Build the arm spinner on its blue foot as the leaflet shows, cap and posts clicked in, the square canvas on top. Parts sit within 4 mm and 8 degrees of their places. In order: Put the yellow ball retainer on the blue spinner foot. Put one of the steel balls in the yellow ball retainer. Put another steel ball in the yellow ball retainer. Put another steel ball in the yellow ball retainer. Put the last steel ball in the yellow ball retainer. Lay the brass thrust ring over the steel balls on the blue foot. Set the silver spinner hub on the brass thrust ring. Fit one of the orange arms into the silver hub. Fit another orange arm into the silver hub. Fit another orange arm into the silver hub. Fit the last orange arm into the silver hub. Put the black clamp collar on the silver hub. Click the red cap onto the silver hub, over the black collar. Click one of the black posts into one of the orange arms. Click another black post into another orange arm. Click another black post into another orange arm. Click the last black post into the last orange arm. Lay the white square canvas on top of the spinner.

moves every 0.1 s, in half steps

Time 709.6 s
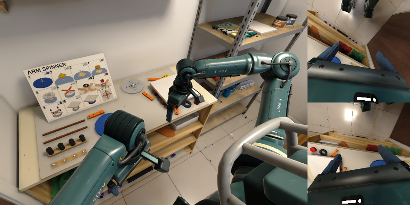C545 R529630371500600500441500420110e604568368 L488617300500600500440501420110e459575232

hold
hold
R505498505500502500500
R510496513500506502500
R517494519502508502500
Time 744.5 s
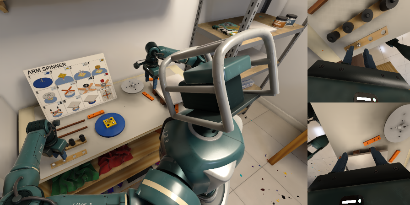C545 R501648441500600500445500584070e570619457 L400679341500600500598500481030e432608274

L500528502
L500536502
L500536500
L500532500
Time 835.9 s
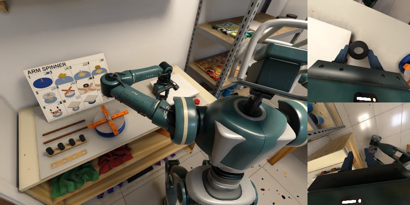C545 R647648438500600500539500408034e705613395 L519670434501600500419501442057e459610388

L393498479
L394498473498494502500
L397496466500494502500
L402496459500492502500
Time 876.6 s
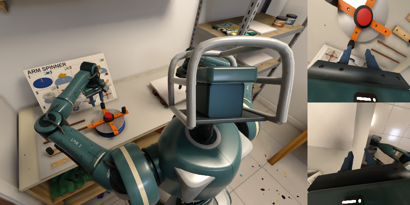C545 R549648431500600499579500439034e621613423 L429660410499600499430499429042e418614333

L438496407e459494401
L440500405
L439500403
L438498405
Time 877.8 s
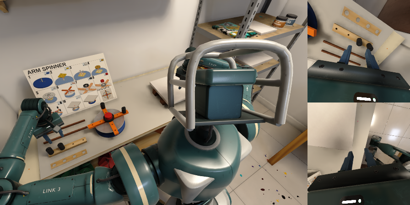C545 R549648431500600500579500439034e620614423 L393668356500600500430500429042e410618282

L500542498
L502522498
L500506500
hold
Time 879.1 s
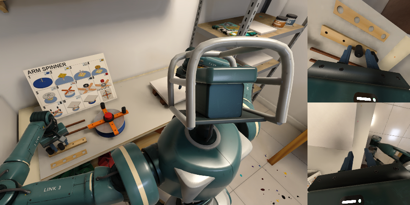C545 R549648431500600500579500439034e620613423 L393684355500600500430500429042e410621282

L500500500
L498500500500500500473
hold
hold
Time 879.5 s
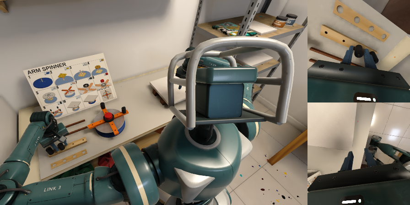C545 R549648431500600500579500439034e620613423 L393684355500600500430500429027e410621282

hold
hold
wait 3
L500486500
L504470501
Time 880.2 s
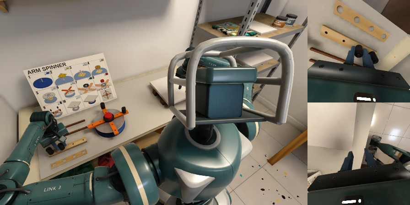C545 R549648431500600500579500439034e620613423 L393683356500600500430500429023e410621282

L523458506
L547458515
L571464525
L588472530
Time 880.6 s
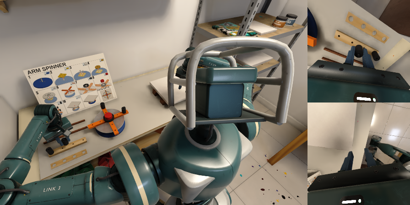C545 R549648431500600500579500439034e620613423 L402675358500600500430500429023e410620283

L594478531
L597478533e494492536
L597478533e493490546
L597478533e498490551
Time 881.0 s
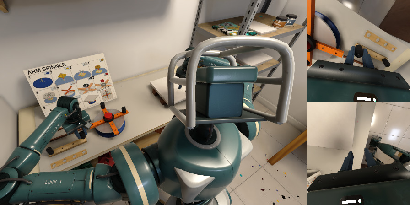C545 R549648431500600500579500439034e620613423 L422670365500600500430500429023e409618291

L597480533e497494557
L597478533e501492565
L596478531e503490568
L592480531e508490574
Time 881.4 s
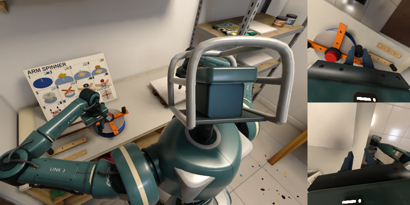C545 R549648431500600500579500439034e620613423 L442665372500600500430499429023e409617304

L582490529e512494571
L569500523e512496559
L541512514
L517520505
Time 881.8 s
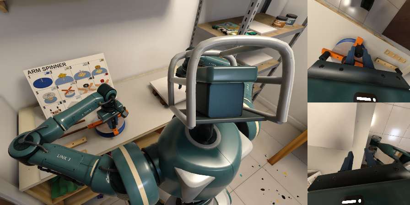C545 R549648431500600500579500439034e620613423 L456665377500600500430499429023e411616317

L502518500
hold
hold
hold
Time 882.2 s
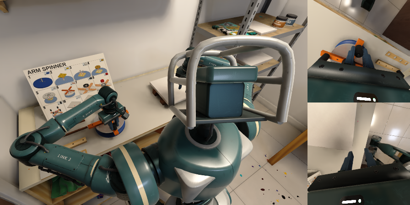C545 R549648431500600500579500439034e621613423 L457667376500600500430500429023e411617317

L498506502
L499512504
L500516502
L500516500
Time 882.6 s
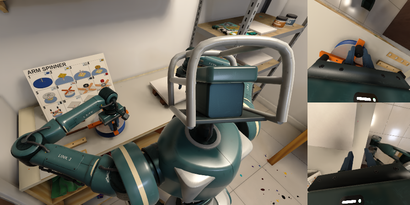C545 R549648431500600500579500439034e621613423 L456670377500600499430500429023e411618317

L500514500
L500512500
L500508500
hold
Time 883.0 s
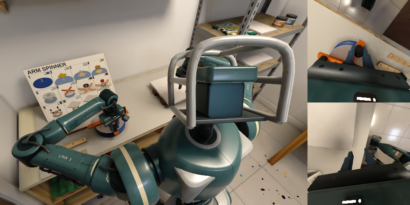C545 R549648431500600500579500439034e621613423 L456672377500600500430500429023e411619317

hold
L500508500502500500500
L502514500504500501500
L500516500507500503500
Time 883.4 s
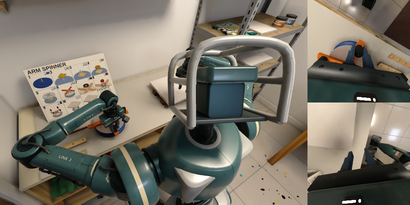C545 R549648431500600500579500439034e621613423 L457673377499600502430501429023e411619316

L500518500505500503500
L500518500502500502500
hold
L498510500498500498500
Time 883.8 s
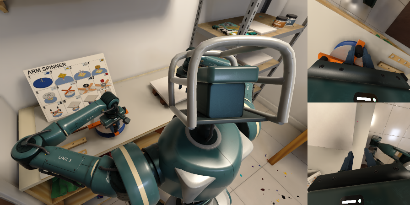C545 R549648431500600500579500439034e621613423 L457673377498600504430501429023e411619316

L498504500495500497500
L498498500495500497500
L498492500495500497500
L498488500496500499500
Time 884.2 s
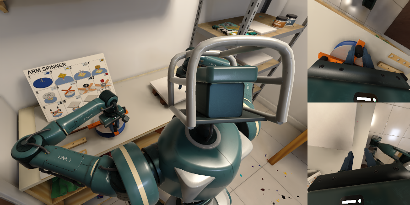C545 R549648431500600500579500439034e621613423 L456672377500600501430501429023e411619316

L500488500496500499500
hold
L500492502
hold
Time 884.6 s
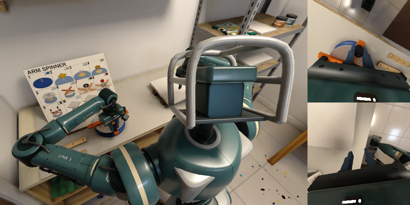C545 R549648431500600500579500439034e621613423 L456671377501600499430500429023e411619317

hold
L500496500
hold
L500502500
L500506500502500502513
hold
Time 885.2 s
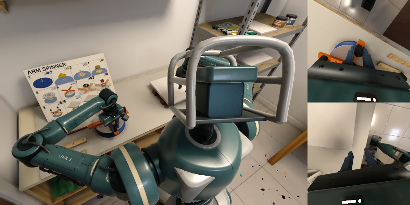C545 R549648431500600500579500439034e621613423 L456671377500600500430500429029e411619317

hold
hold
L500500500
L500486500
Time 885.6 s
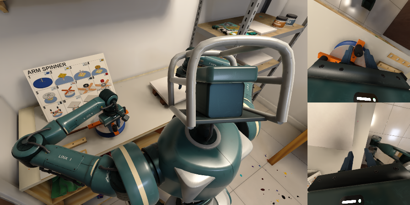C545 R549648431500600500579500439034e621613423 L456671377500600500430500429036e411619317

L500470500
L496454499
L487446496500498500506
L459456486500496500500
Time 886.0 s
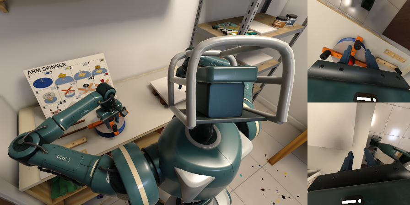C545 R549648431500600499579500439034e621613423 L455661376500600500430500428042e411616316

L431470475500492500500
L409486464500490500500
L400496462500490500500
L396502460498490500500e495502420
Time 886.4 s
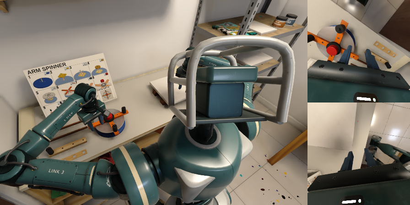C545 R549648431500600500579500439034e621613423 L436659369501600500435501424042e409615301

L396500462498490502500e500496429
L396500462500490502500
L398500462500490502500
L396498460500488500500
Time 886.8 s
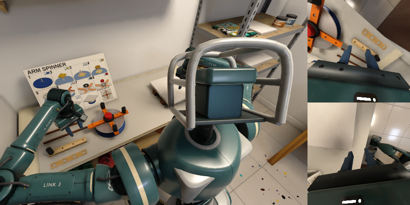C545 R549648431500600500579500439034e620614423 L414659361500600500441500419042e409616288

L396500460498488500500
L396500462498490502500
L398504462500490502500
L405516463500490502500
